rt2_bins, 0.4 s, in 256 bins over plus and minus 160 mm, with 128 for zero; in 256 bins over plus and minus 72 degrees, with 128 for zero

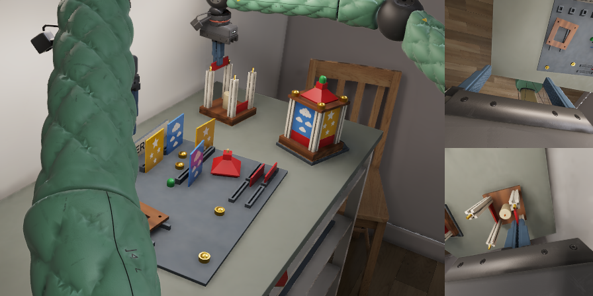R 991 -468 168, -1 -8 -100, 99 -11 0, 2. L 687 362 340, 0 0 -100, 0 -100 0, 110. Base. Camera 216 852 709, 42 -77 -48, -85 -52 8

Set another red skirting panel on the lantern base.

0 128 125 121 134 127 128 254 128 128 128 128 128 128 0 128 128 128
